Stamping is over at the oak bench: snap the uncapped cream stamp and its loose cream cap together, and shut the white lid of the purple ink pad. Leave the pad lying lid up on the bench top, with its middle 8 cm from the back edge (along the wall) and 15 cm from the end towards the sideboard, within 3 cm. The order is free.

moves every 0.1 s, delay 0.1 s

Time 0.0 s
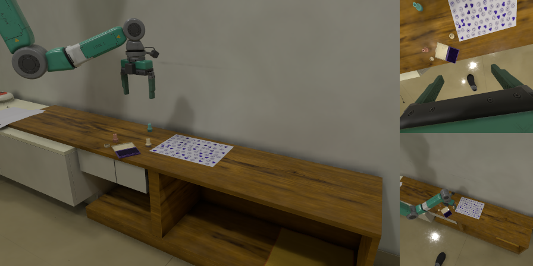C522 R446573523500600500587500450110e365538503

hold
R500503500
R500510500e500509500
R500518500e500518500
R500524500e500524500
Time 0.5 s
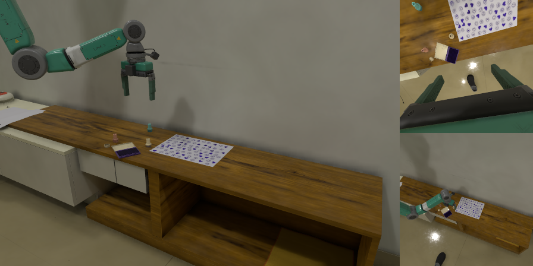C522 R446577523500600500587500450110e365541503

R500523500e500523500
R500519500e500521500
Re501513500
hold
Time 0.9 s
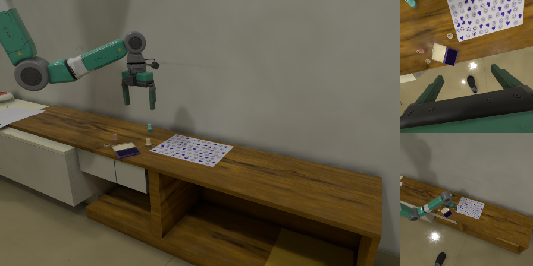C522 R446584523500600500587500450110e365548503

hold
R500501500
hold
hold
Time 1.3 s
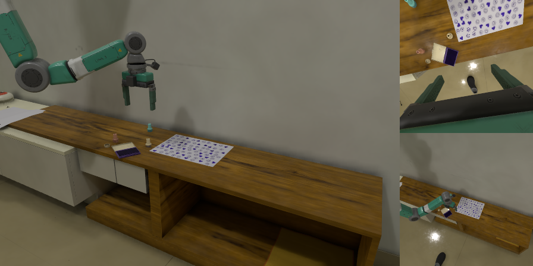C522 R446584523500600500587500450110e365549503

R500506505500498500460
R500513511500495500460
R500525522500490500460
R500534530500486500460
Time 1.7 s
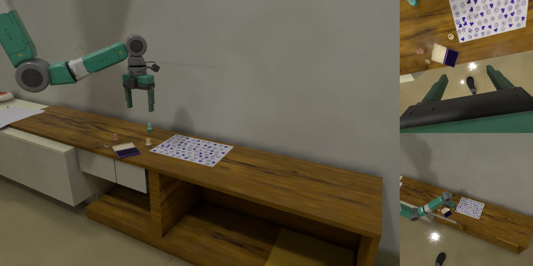C522 R446589527500600500590500456070e365549504

R500540536500483500468
R500542538500482500500
R501542536500481499500
R501542534501482499500
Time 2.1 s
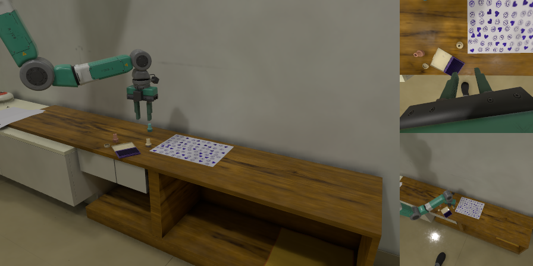C522 R446603539499600499597501475038e366549506

R500542529501485499500
R500540524501490500500
R501531515500495500500
R501520507
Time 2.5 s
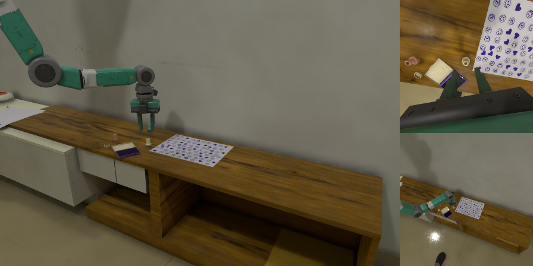C522 R447619550499600500600501493038e370547510

R500511502
R499507501
R500504501
hold
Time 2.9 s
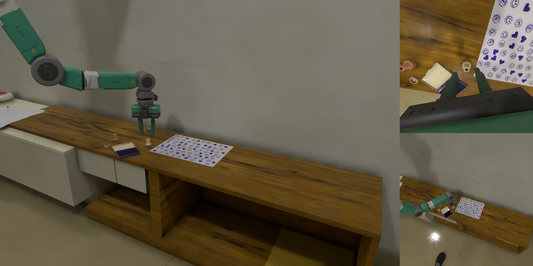C522 R447623551500600500600500494038e372546511

hold
hold
R500504500500500500494
R500510500
R500515500
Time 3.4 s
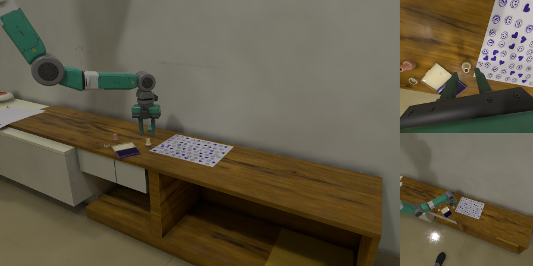C522 R447624551500600500600500493035e372546512

R500517500
R500516500
R500514500
R500508500
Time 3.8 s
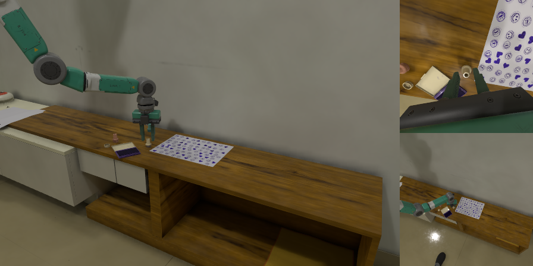C522 R447630551500600500600500494032e374545513

hold
hold
R500500500500500500468
hold
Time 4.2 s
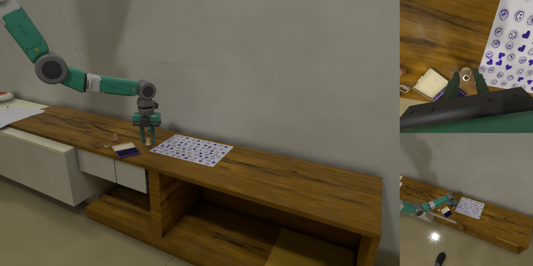C522 R447632551500600500600500494032e375545513

hold
hold
R500498500
R500492500501499500500
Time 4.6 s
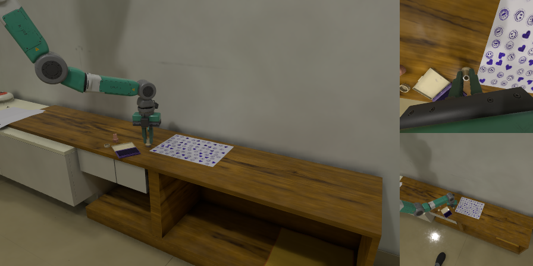C522 R447632551500600500600500493015e375545513

R499484500502497500500
R491474500504494501500
R479468500506491501500
R463475499508487502500
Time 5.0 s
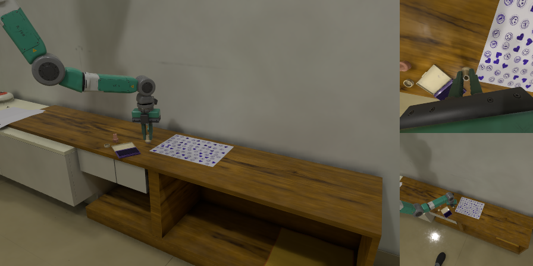C522 R445625551499600503600501499015e369548509

R450488498510484503500
R442498497511483503500
R440501497511483503500
R439502497511483503500
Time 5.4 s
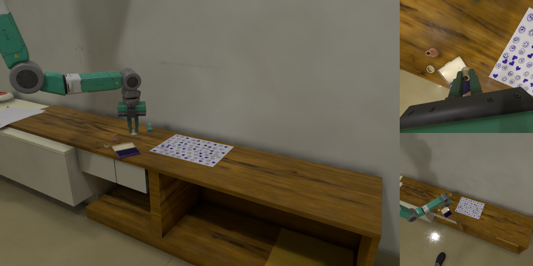C522 R429620551496599514599502517015e356551502

R442503498510483503500
R453509499509484503500
R466516500508487503500
R482519500506491502500
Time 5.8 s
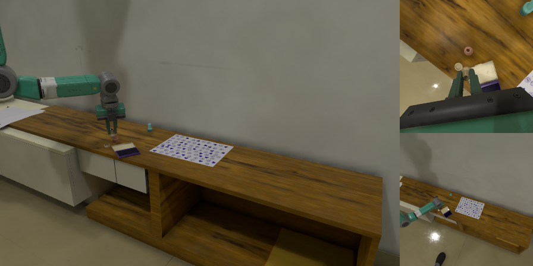C522 R407621550488596525592501538015e340552493

R492517500504495501500
R498512500502497500500
R499506500
R500502500
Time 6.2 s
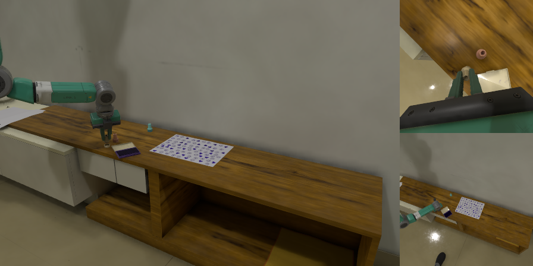C522 R402628550484594530588500547015e338552492

hold
R500501500
hold
hold
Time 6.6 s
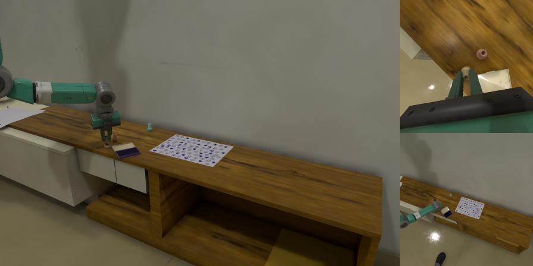C522 R402628550484594530588500547015e338552492

hold
R500503499
R501506498
R502506497
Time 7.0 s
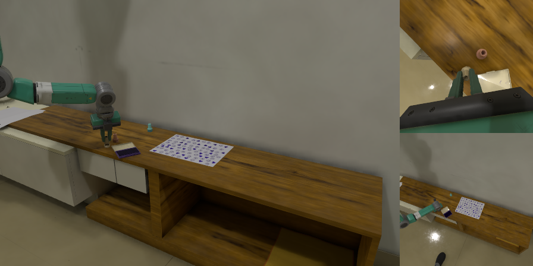C522 R402629550484594530588500547015e338552492

R503503497
R502501497497500499500
R501501498493500497500
R500501500490500494500
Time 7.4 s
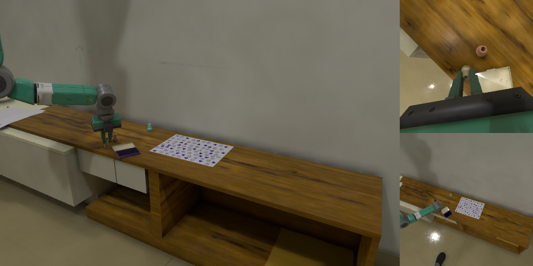C522 R403630548485595528588500547015e339552492

R500501501489500493500
R500501501488500493500
R500501500487500493500
R500501501488500493500
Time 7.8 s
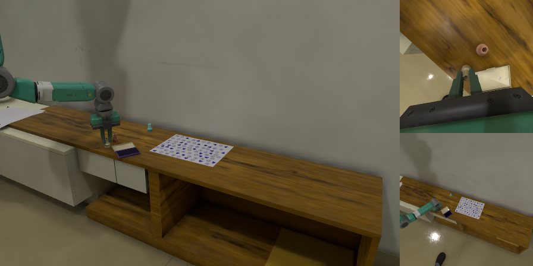C522 R403631549494599510588500547015e339552492

R499501501489500494500
R500501500493500496500
hold
R500500500
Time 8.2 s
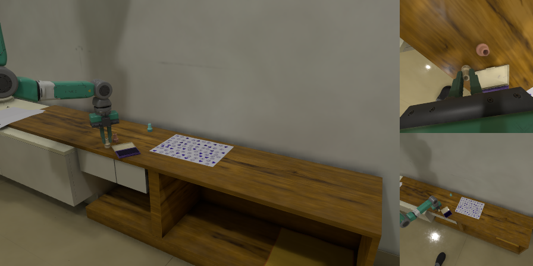C522 R403631549500600500588500547015e340552493

hold
hold
hold
R499505499
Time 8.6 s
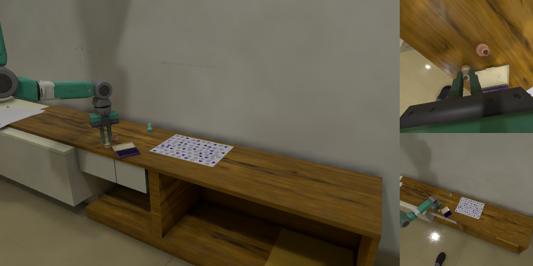C522 R403631549500600500588500547015e340552493

R499509499
R498511498
R498512498
R498512498
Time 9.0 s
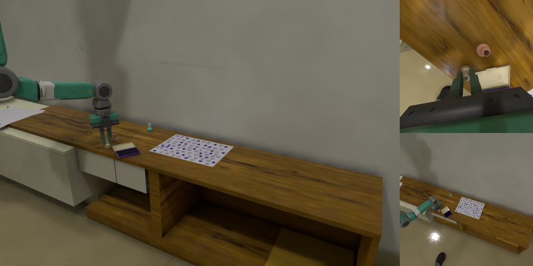C522 R403632549500600501588499547015e340552493

R498509498
R499503499
R499496499
R499491500
R497488501
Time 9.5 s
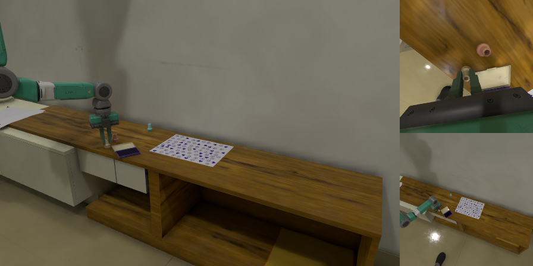C522 R403632549500600500588500547015e340552493

R489491504
R480495505
R479499504
R485501503
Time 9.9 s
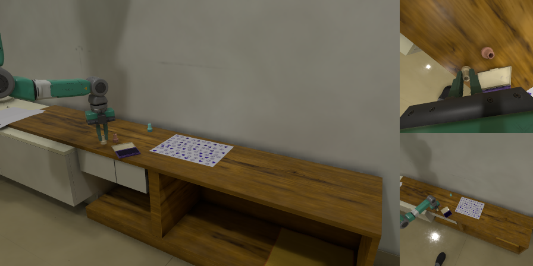C522 R398629550500600500588500547015e337552491

R493501502
hold
R499500500500500501500
hold
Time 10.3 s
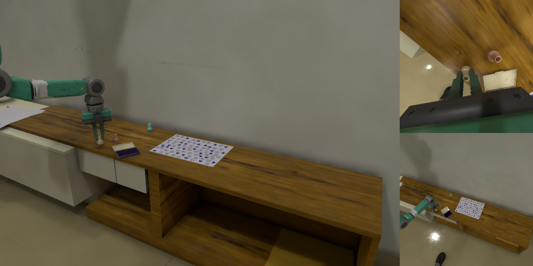C522 R395629551500600500588500547015e336552490

R501500500
R501502500
R500506499
R500508500
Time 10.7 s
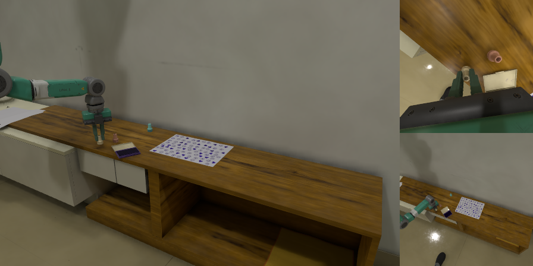C522 R395629551499600500588500547015e336552490

R500509500
R500507500500500500519
hold
hold
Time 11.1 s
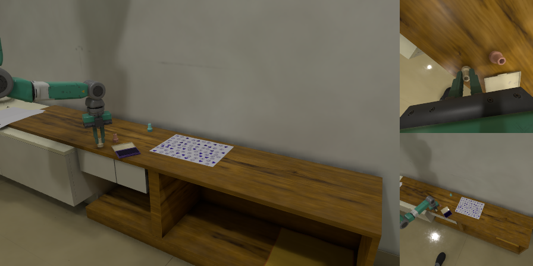C522 R395632551499600500588500547024e336552491

hold
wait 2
R500494500
R502486501499500499540
R512477501497500498540
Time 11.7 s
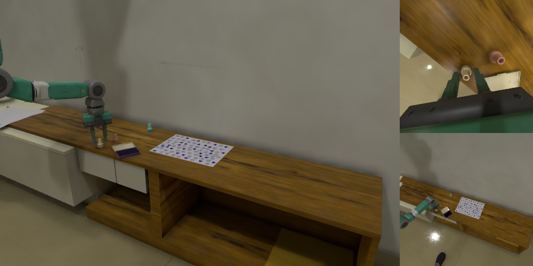C522 R395631551499600500588500547034e336552491

R525474501494500496540
R541480502490500494540
R550491502487500493525
R546505502487500494500
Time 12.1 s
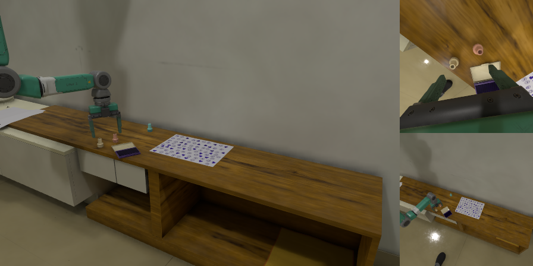C522 R406623551505599491588500547104e341552494

R536515501490500495500
R520518500494500496500
R507516499
R501511500
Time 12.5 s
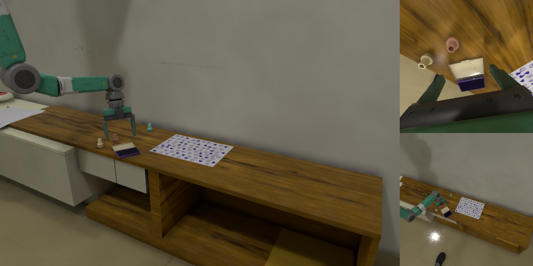C522 R419628551511597479588500547104e352551504

R499507500
R500503500
R500501500
hold
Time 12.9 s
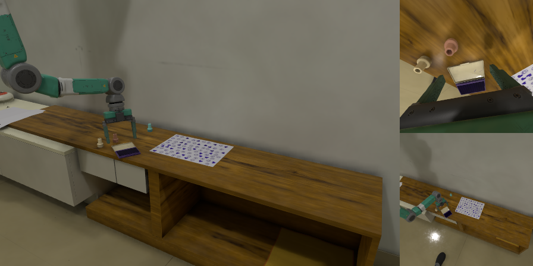C522 R419630551512597479588500547104e353551504

hold
R500506500
R500512501
R500514501
R500512501500500500497
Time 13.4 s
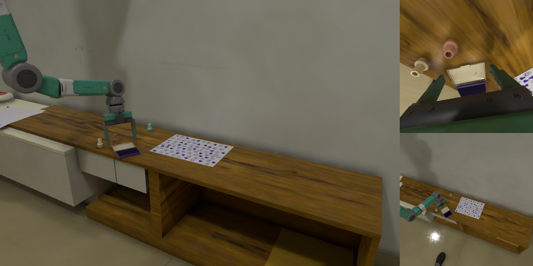C522 R418633551512597479588500547104e353551505

R500508500
hold
hold
R500500500
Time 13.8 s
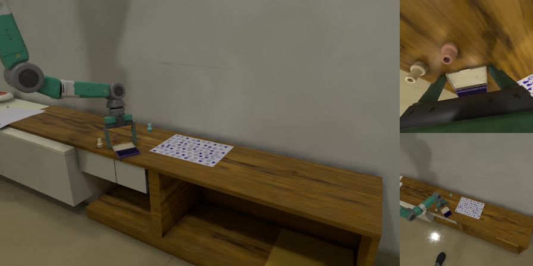C522 R419636551512597478588500547101e354551506

R500500500500500500482
hold
hold
hold
R500499500501500501500
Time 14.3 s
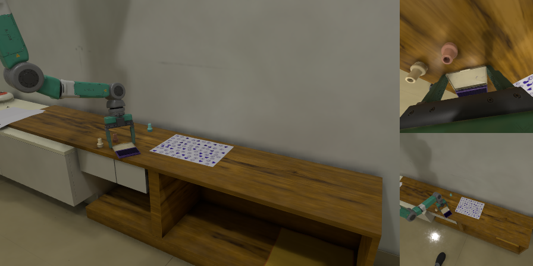C522 R419636551512597479588500547089e354551506

R500498500503500502500
R500497500507500504500
R500495499512500507500
R500493499516500508500
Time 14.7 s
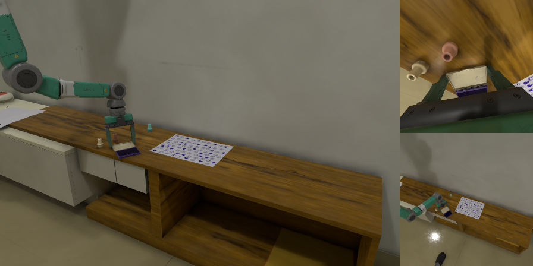C522 R418635552508598485588500547089e354551505

R500492498517500509500
R500492499517500509500
R501492499516500509500
R502492498516500509500
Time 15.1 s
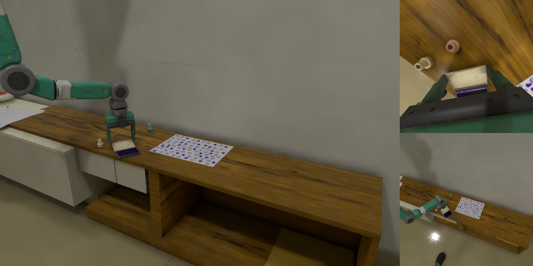C522 R418632551496600507588500547089e351552501

R502492497517500509500
R502492497517500510500
R502493496517500510500
R503493497517500509500
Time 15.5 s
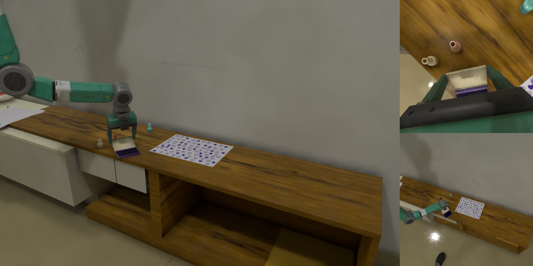C522 R419629550484594529588500547089e351552499

R502494496517500509500
R502494495516500509500
R502494495516500509500
R503495495515500509500
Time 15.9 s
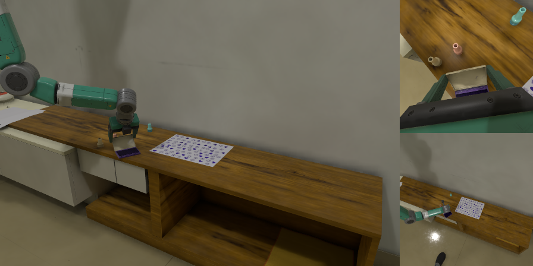C522 R420626548473583550588500547089e355551499

R503496495514500508500
R503496496511500506500
hold
hold
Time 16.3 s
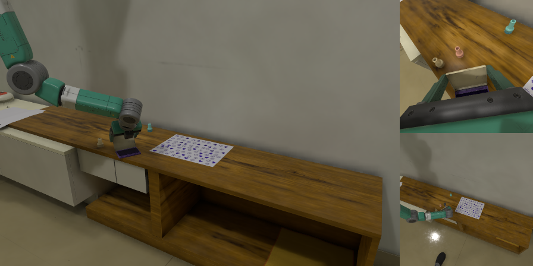C522 R421624547466570563588500547089e361550500

hold
hold
R500500500500500500510
hold
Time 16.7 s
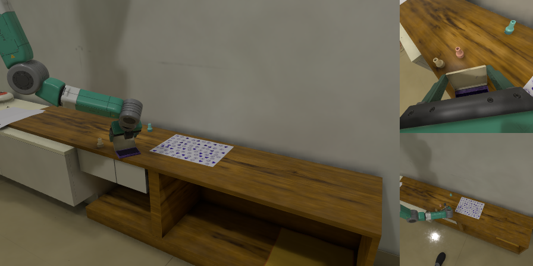C522 R421624547466570563588500547094e362550500

hold
hold
R500501500499500499500
R500501499492500496500
R500502499484500491500
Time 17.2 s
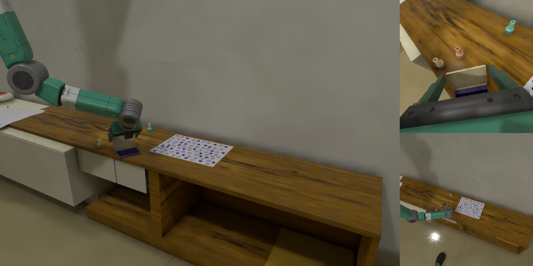C522 R421625546467572561588500547099e360551500

R500502499476500487500
R500503500471499484500
R501502500469499483500
R501502500468500482500
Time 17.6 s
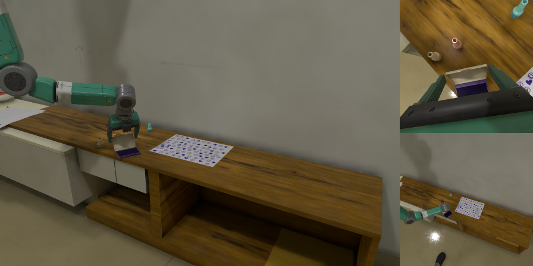C522 R421626546481592535588500548099e354552499

R501502499468500482500
R501502498469500483500
R501501499475500486500
R501501499482500490484
